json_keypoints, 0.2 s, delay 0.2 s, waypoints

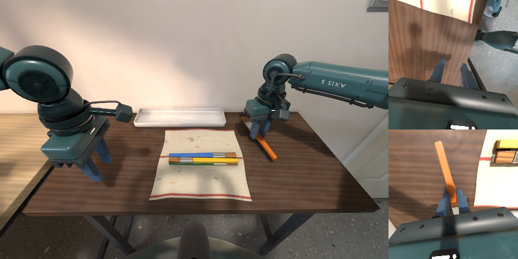R 500 -206 35, -1 0 -100, -21 98 0, 20. L 329 204 95, 1 0 -100, -100 2 -1, 38. Base. Head 0 41. Camera 114 0 391, 75 0 -66, 0 -100 0
{"right": {"points": [501.1, -205.9, 155.2, 504.6, -225.6, 35.2, 496.1, -186.8, 35.2]}, "left": {"points": [328.0, 203.9, 214.7, 299.6, 204.8, 94.5, 357.8, 203.5, 94.8]}, "base": [0.0, 0.0, 0.000], "head": [0.000, 0.717]}

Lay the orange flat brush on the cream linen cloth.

{"right": {"points": [484.5, -171.4, 178.9, 489.1, -180.5, 59.0, 479.0, -163.2, 58.9]}, "left": {"points": [327.6, 203.1, 214.0, 299.4, 204.8, 93.8, 357.6, 203.8, 94.2]}, "base": [0.1, 0.1, 0.000], "head": [0.001, 0.716]}
